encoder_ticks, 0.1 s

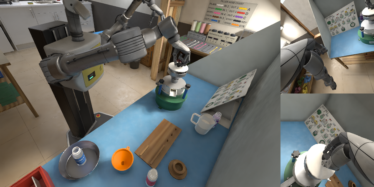R joints 115 25 -82 94 77 -80 91, 631 161 1094, 1 1 -100, 100 9 1, 19, tips 16 32 134, 26 67 135, 7 68 135, -11 46 60. L joints -28 93 76 115 102 -98 25, 385 556 1196, 0 0 -100, -100 0 0, 104, tips 9 10 133, 25 -112 135, 7 -113 135, -11 -113 131. Torso joints 612. Base. Camera 600 -624 1464, -19 74 -65, 95 30 7
3354,2336,1113,3116,2929,1141,3086,19,16,32,134,26,67,135,7,68,135,-11,46,60,1732,3108,2918,3361,3214,932,2330,104,9,10,133,25,-112,135,7,-113,135,-11,-113,131,612,0,0,2048

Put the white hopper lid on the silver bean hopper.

3353,2339,1113,3119,2928,1141,3086,5,16,53,127,23,57,131,7,58,130,-11,46,60,1732,3108,2918,3362,3214,932,2331,104,9,10,133,25,-112,135,7,-113,135,-11,-113,131,612,0,0,2048
